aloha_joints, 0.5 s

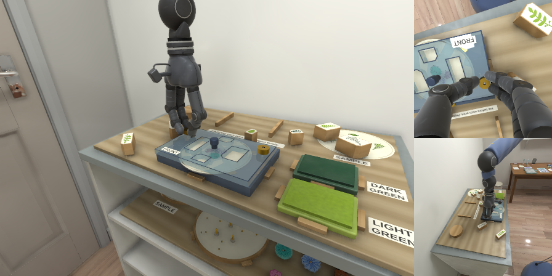R joints 88 43 -109 109 -71 -7 78, 683 -231 71, -1 0 -100, 23 97 0, 13, tips 0 -19 176, 15 12 177, -15 22 178. Torso joints 812. Camera 321 -587 276, 70 57 -43, 61 -79 -5
[1.542, 0.747, -1.903, 1.902, -1.244, -0.131, 1.368, 0.09, 0.000, -0.019, 0.176, 0.015, 0.012, 0.177, -0.015, 0.022, 0.178, 0.812]

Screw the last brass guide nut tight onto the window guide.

[1.543, 0.745, -1.902, 1.896, -1.246, -0.128, 1.371, 0.11, 0.000, -0.021, 0.176, 0.015, 0.015, 0.176, -0.015, 0.023, 0.178, 0.812]
